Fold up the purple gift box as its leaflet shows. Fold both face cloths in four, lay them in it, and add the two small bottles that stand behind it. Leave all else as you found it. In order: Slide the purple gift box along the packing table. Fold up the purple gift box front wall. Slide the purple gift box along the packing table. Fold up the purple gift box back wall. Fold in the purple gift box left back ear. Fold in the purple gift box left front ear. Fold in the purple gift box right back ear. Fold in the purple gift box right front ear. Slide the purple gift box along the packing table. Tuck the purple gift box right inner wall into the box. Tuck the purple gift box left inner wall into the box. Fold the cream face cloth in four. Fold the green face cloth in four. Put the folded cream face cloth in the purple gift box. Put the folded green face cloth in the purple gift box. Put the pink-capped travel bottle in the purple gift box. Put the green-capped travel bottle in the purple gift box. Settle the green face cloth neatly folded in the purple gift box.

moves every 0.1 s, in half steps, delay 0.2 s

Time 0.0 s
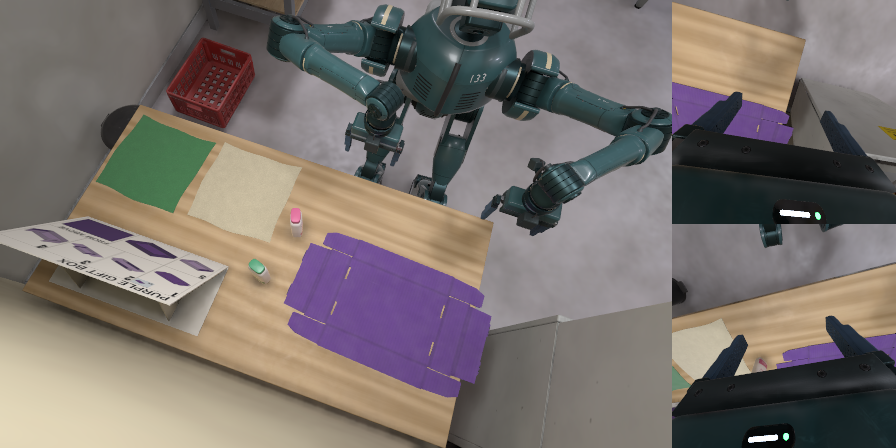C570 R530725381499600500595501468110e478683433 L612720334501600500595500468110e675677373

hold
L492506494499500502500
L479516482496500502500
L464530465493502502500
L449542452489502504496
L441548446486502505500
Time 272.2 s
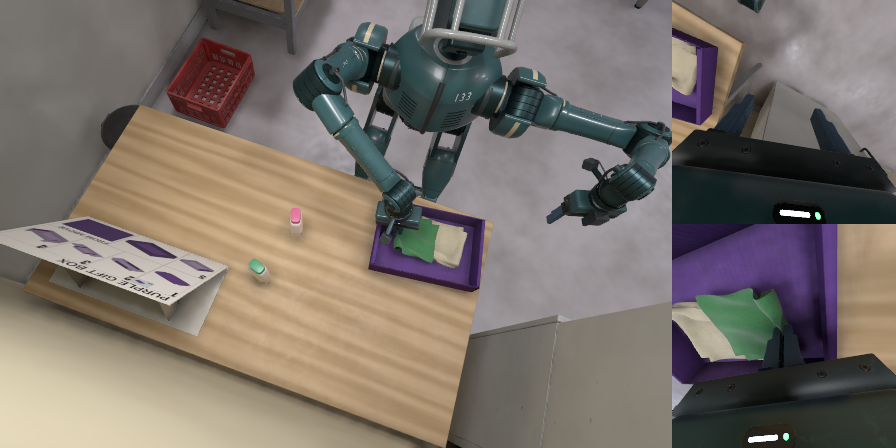C570 R553763344518598496404518521003e496676394 L654728340500600500600500495080e703706386

hold
R493502500503500510500
R490502500505500516510
R493502500504500515509
R497502500501500508512
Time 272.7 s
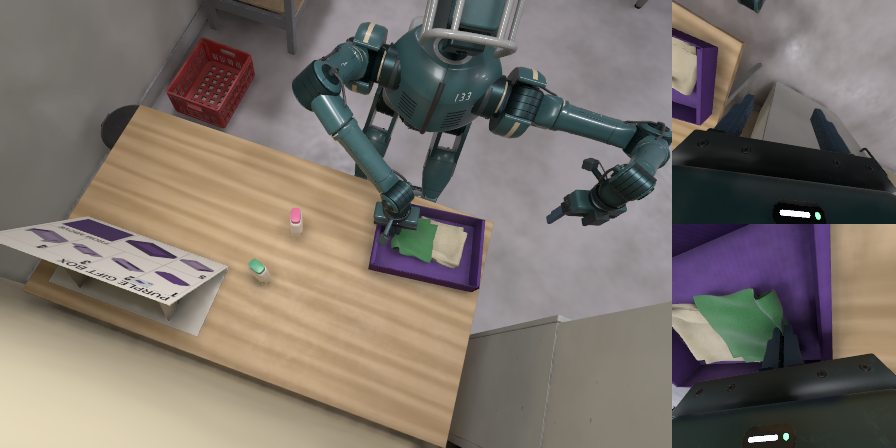C570 R552763344515599497403516520003e497676394 L654728340500600500600500495080e703706386

R500500500501500506500
R500496500501500506512
R499488502501500506500e515486504
R496478502502500507500
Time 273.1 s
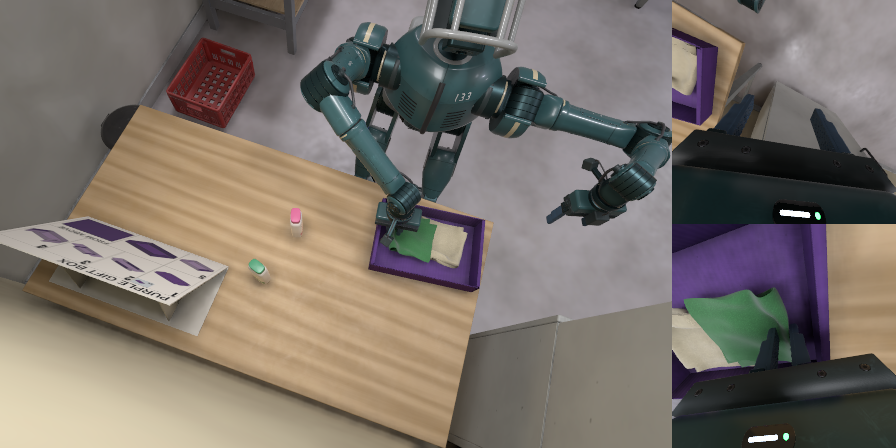C570 R551763344507600499402507521024e501675393 L654728340500600500600500495080e703706386

R496466502503500510500
R497456500501500508500
R497444500501500506500
R497442500
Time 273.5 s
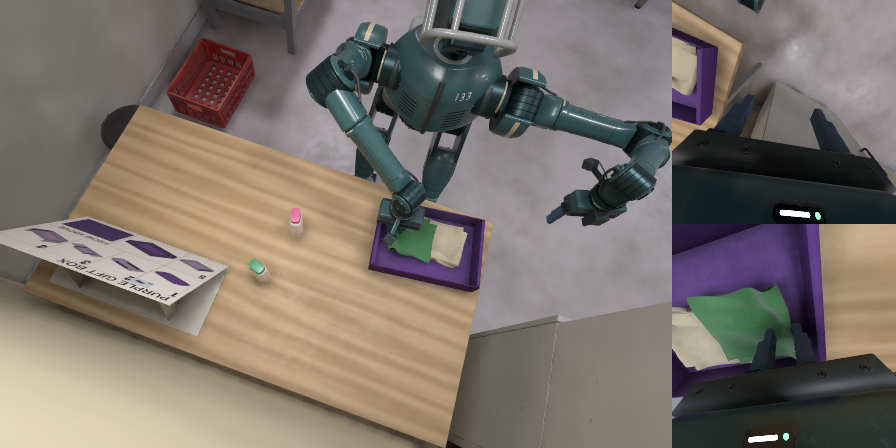C570 R550759344502600500402502521024e504672394 L654728340500600500600500495080e703706386

R497462500
R500486500
hold
hold
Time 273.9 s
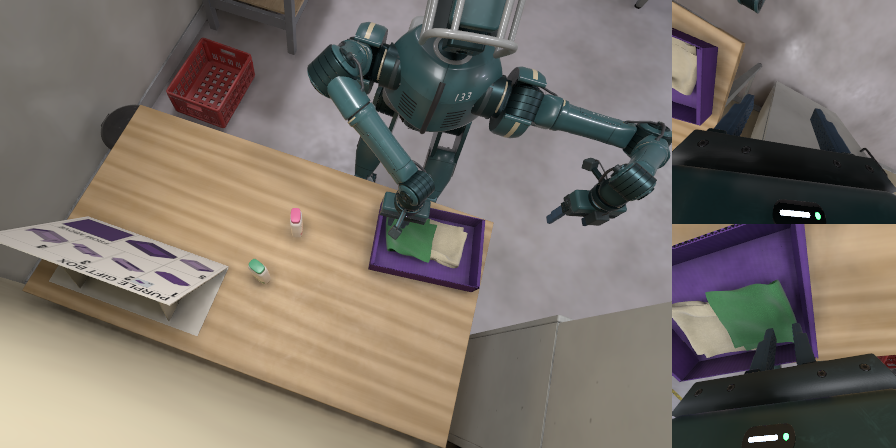C570 R550748344499600500402499521024e504668397 L654728340500600500600500495080e703706386

R483488502498498499504
R463472502496498499512
R440454503494496501500
R426444505492494501510
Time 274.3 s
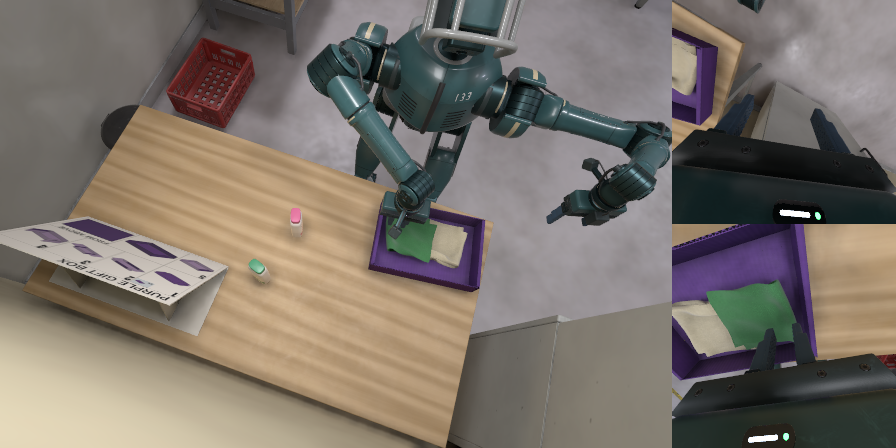C570 R547746344500600499402500520029e501667400 L654728340500600500600500495080e703706386

R414446505489494502500
R405458503489492502506e444488555
R402476501490492503500e440502550
R399488501490492503506e426524545
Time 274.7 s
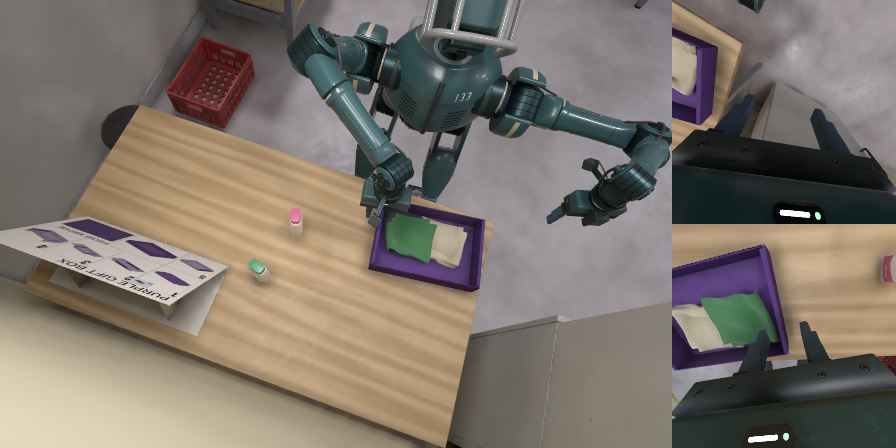C570 R534737345499600493401501517044e492664408 L654728340500600500600500495080e703706386

R396494502489492502500e424534545
R396496502489492502505e430536547
R396496502488492503500e436538549
R399498504489492502500e437548547
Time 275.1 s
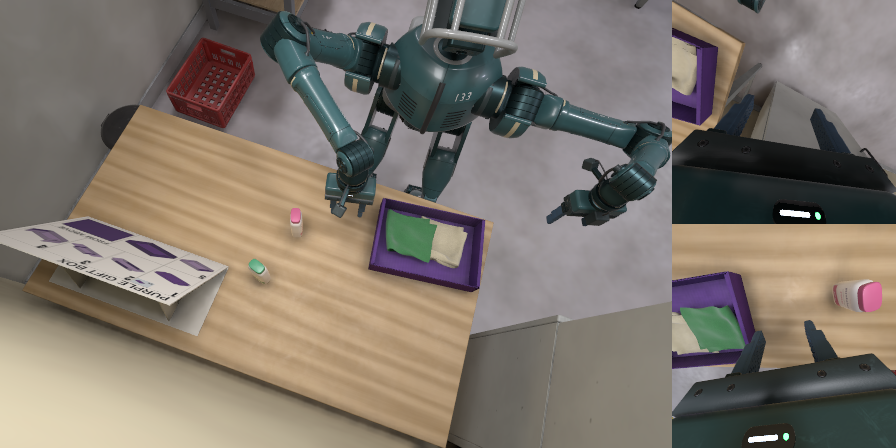C570 R512733345499599486401501511056e477667418 L654728340500600500600500495080e703706386

R407502507492492501500e446546542
R418504506492494501503
R439502504493496502500
R459502504496498502500
